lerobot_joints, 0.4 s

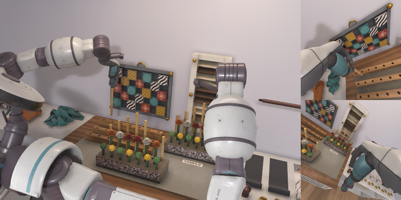R joints -33 83 115 107 95 -99 10, 488 -627 370, 0 0 -100, 100 0 0, 119, tips 21 -14 152, 30 130 154, 6 130 155. L joints 146 23 -85 87 72 -93 73, 840 -18 316, 0 0 -100, -98 -19 0, 0, tips 23 -49 152, 30 -68 151, 6 -69 148. Torso joints 284. Base. Camera -540 -725 860, 87 31 -38, 36 -93 5
{"right_j1.pos": -32.7, "right_j2.pos": 82.7, "right_j3.pos": 115.2, "right_j4.pos": 106.7, "right_j5.pos": 94.7, "right_j6.pos": -98.7, "right_j7.pos": 10.2, "right_grip.pos": 100, "right_thumb_x.pos": 21.3, "right_thumb_y.pos": -13.6, "right_thumb_z.pos": 151.9, "right_index_x.pos": 29.9, "right_index_y.pos": 129.6, "right_index_z.pos": 153.6, "right_middle_x.pos": 5.7, "right_middle_y.pos": 130.3, "right_middle_z.pos": 154.5, "left_j1.pos": 145.8, "left_j2.pos": 22.8, "left_j3.pos": -85.3, "left_j4.pos": 87.3, "left_j5.pos": 71.9, "left_j6.pos": -93.0, "left_j7.pos": 73.0, "left_grip.pos": 0, "left_thumb_x.pos": 23.3, "left_thumb_y.pos": -49.3, "left_thumb_z.pos": 151.5, "left_index_x.pos": 30.2, "left_index_y.pos": -68.5, "left_index_z.pos": 150.6, "left_middle_x.pos": 5.8, "left_middle_y.pos": -68.8, "left_middle_z.pos": 148.1, "t1.pos": 284.0, "forward.pos": 0.0, "left.pos": 0.0, "turn_left.pos": 0.0}

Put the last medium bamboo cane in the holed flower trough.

{"right_j1.pos": -32.7, "right_j2.pos": 82.7, "right_j3.pos": 115.2, "right_j4.pos": 106.7, "right_j5.pos": 94.7, "right_j6.pos": -98.7, "right_j7.pos": 10.2, "right_grip.pos": 100, "right_thumb_x.pos": 21.2, "right_thumb_y.pos": -13.5, "right_thumb_z.pos": 151.9, "right_index_x.pos": 30.0, "right_index_y.pos": 129.5, "right_index_z.pos": 153.6, "right_middle_x.pos": 5.7, "right_middle_y.pos": 130.2, "right_middle_z.pos": 154.5, "left_j1.pos": 146.8, "left_j2.pos": 14.9, "left_j3.pos": -84.8, "left_j4.pos": 89.3, "left_j5.pos": 73.5, "left_j6.pos": -98.4, "left_j7.pos": 84.5, "left_grip.pos": 0, "left_thumb_x.pos": 23.7, "left_thumb_y.pos": -54.2, "left_thumb_z.pos": 149.9, "left_index_x.pos": 30.6, "left_index_y.pos": -66.5, "left_index_z.pos": 149.2, "left_middle_x.pos": 6.1, "left_middle_y.pos": -65.9, "left_middle_z.pos": 146.8, "t1.pos": 283.7, "forward.pos": 0.0, "left.pos": 0.2, "turn_left.pos": 0.0}
